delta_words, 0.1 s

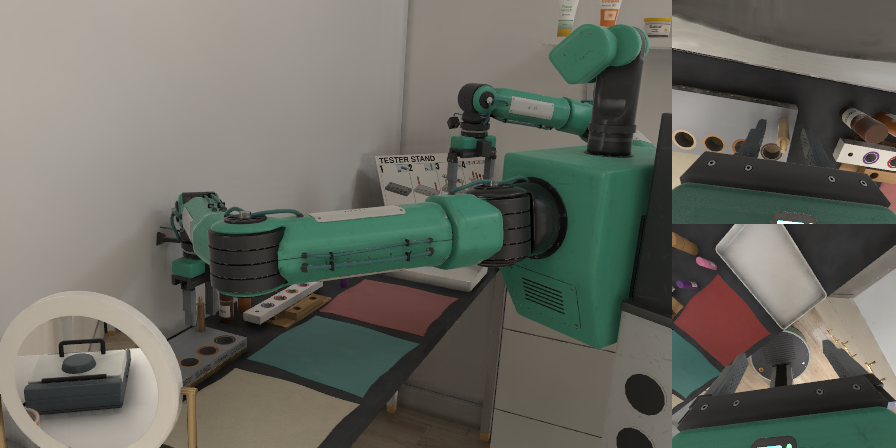R 336 301 1518, 0 100 0, 83 0 56, 110. L -250 501 1157, -1 100 0, 46 1 89, 51. Base. Camera 567, 1 26 97, 100 -3 0

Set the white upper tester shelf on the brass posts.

R right 0 tipaway 0 L up 7 near 1
